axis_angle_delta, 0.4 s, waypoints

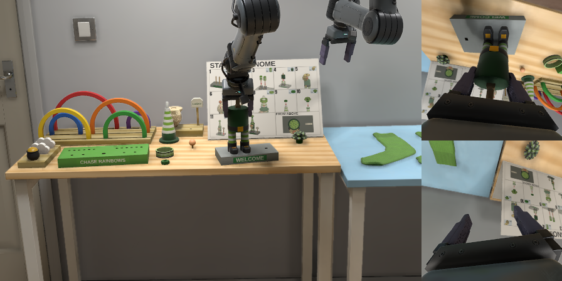R 335 -301 273, 31 0 -95, -1 100 0, 94. L 216 143 159, 46 -20 -87, 39 92 0, 67. Base. Camera -1465 908 614, 89 -35 -29, -38 -93 -3

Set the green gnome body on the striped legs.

right position: 0.0 0.0 0.0
left position: -0.1 0.0 -0.1; gripper: 7.8
base: 0.0 0.0 0.0
